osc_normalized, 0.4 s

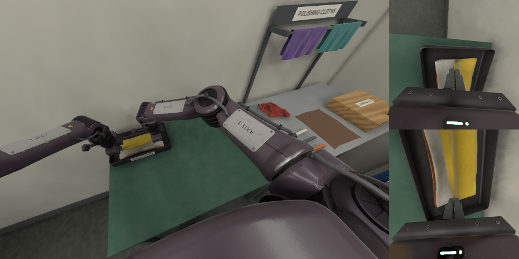R 656 -12 61, 33 -1 -94, 94 -1 33, 3. L 659 196 61, 33 -1 -94, 94 -1 33, 2. Base. Camera 131 -29 684, 60 -25 -76, -38 -92 0

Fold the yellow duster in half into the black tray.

[-0.094, 0.004, -0.099, 0.008, 0.024, 0.001, 0.90, -0.084, 0.003, -0.099, 0.007, 0.025, 0.001, 0.93, 0.000, 0.000, 0.000]
